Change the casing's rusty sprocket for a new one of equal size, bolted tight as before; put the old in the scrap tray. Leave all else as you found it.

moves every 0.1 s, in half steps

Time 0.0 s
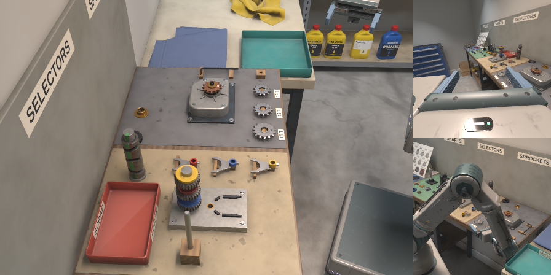C545 R596649508458507409409501542110e651567535

hold
B501500502
B502500509
B505500519
B507500530
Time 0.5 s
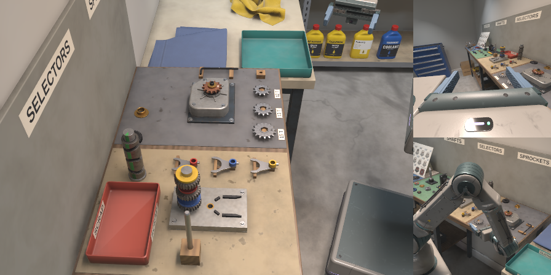C545 R594649506461507408408501539110e649567535

R499500499 B510500539
B512501548
B515501556
R499500499 B517501563
B518501568
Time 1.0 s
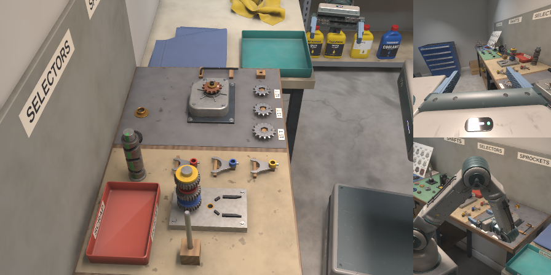C545 R582649490479507403402501522110e632567529

B520501574
B521502580
R499500499 B522502584
B523502588
R501500499 B523502588
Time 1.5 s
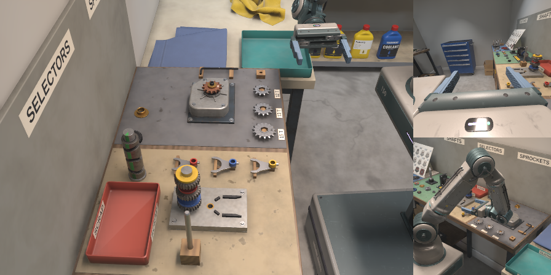C545 R570649463507507400400501493110e608567515

B523502589
B523502589
B523502587
B523502585
B522502581
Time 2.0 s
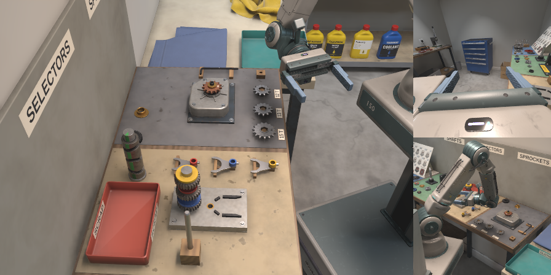C545 R567649435534507406406501466110e587567493

B520502576
B518502570
B517501563
B515501556
B513501549
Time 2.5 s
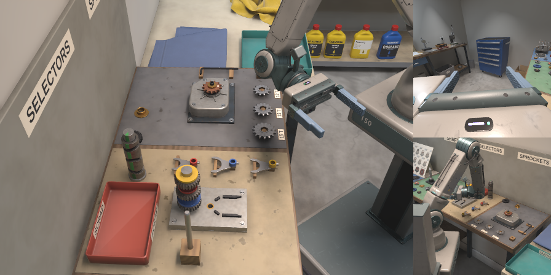C545 R571649408557507418418501443110e576567471

B511501542
B509501532
R499500501 B506501522
B503501512
hold
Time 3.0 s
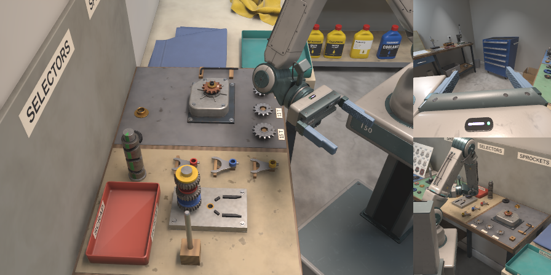C545 R573649400564507423423501436110e573567461

hold
R499500501
hold
hold
hold
R493502512503504497460
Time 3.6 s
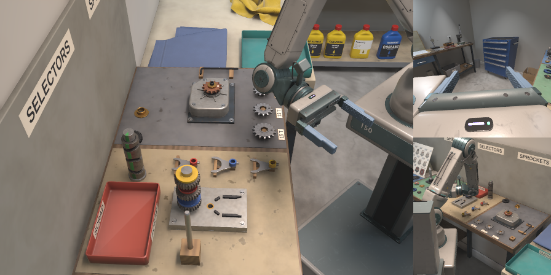C545 R573649400564507423423501436106e573567461

R485506531507510493460
R470514558516518485460
R458520583523526478460
R446526603529532476460
R442528614531534474477
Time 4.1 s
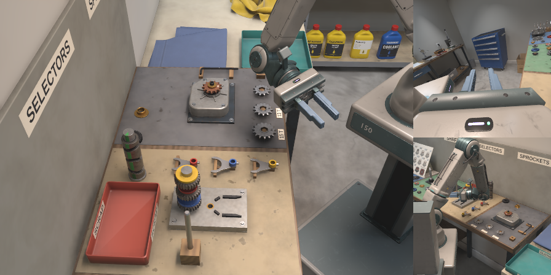C545 R564654419548512413414524455016e573567468

R439530617531534471500
R438530618531536471500
R438530618534536471500
R441530618534536471500
R441532618531536471500
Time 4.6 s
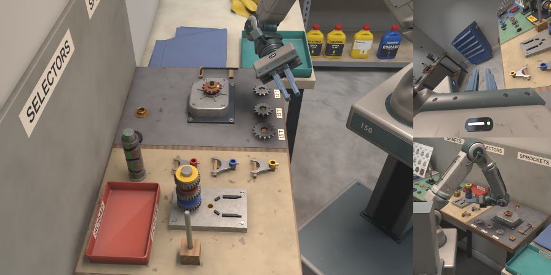C545 R549661448525528407416553493015e574569478

R441532621531536471500
R441532621532536473500
R441532621532536473500
R441532621532536473500
R439532622534536471500
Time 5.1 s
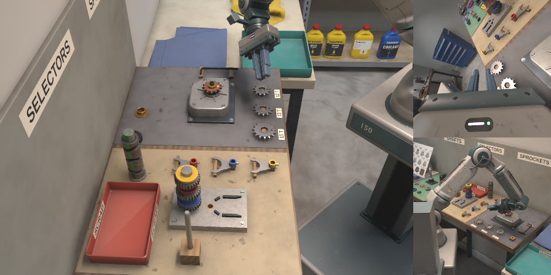C545 R536669476508546412433568530015e570575485

R439532622534536471500
R442532623532536473500
R443534624532536473500
R442534625532536473500
R441532624532536473500
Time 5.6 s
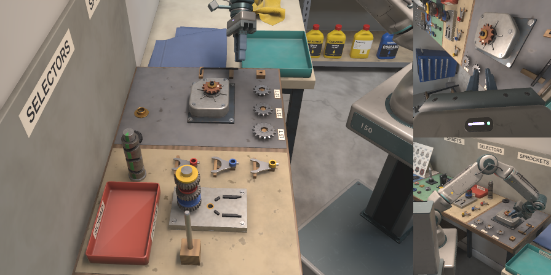C545 R522677508497568427465568565015e564586492

R442532623532536473500
R447534616532534473500
R451538603529532476500
R462542571522524482500
R475542537515516489500
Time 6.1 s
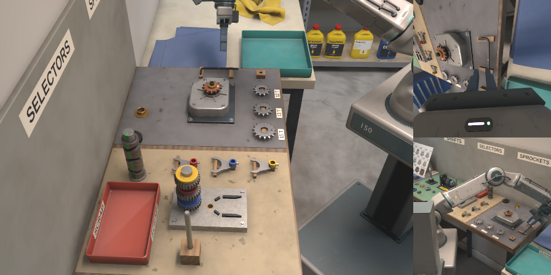C545 R510687536497585448502552585015e558602499

R486536508509508495500
R493524493
R497514491
hold
hold
hold
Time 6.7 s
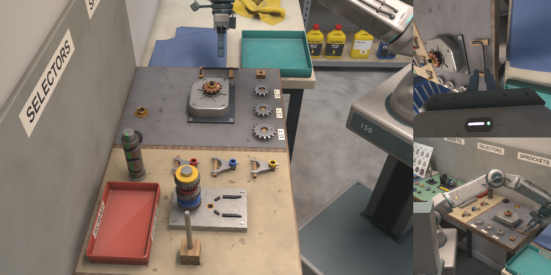C545 R508691536498587450505550587015e556605499

R504506499
R507514496
R510524493
R510530490
R509536486
